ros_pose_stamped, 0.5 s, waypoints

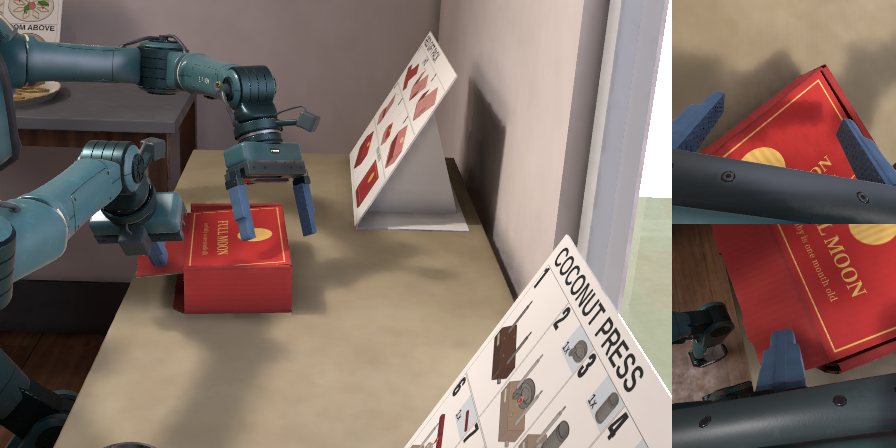R 353 -88 70, 21 59 -78, 97 -20 11, 0. L 518 -49 90, 18 -49 -85, -76 -62 20, 110. Base. Camera 427 -1299 574, 13 93 -35, 99 -12 3
right_pose: {position: {x: 0.3529, y: -0.0878, z: 0.0696}, orientation: {x: -0.721, y: -0.609, z: -0.286, w: 0.168}}
right_gripper: {position: 0.0000}
left_pose: {position: {x: 0.5179, y: -0.0487, z: 0.0905}, orientation: {x: 0.880, y: -0.389, z: 0.189, w: 0.195}}
left_gripper: {position: 0.1096}
base: {forward: 0.0000, left: 0.0000, turn_left: 0.000}

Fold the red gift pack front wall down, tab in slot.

right_pose: {position: {x: 0.3460, y: -0.0893, z: 0.0610}, orientation: {x: -0.728, y: -0.600, z: -0.288, w: 0.164}}
left_pose: {position: {x: 0.4999, y: -0.0614, z: 0.0705}, orientation: {x: 0.867, y: -0.399, z: 0.240, w: 0.175}}
base: {forward: 0.0000, left: 0.0001, turn_left: 0.000}
